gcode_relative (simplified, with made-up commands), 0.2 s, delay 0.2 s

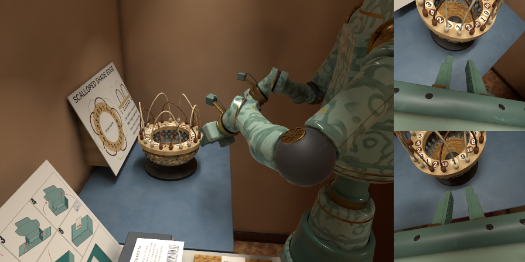R 429 -53 199, 70 15 -70, 20 -98 0, 24. L 450 125 199, 53 -46 -71, -65 -76 1, 24. Base. Camera 250 920 651, 25 -85 -46, -95 -30 3

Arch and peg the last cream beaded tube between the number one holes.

M2
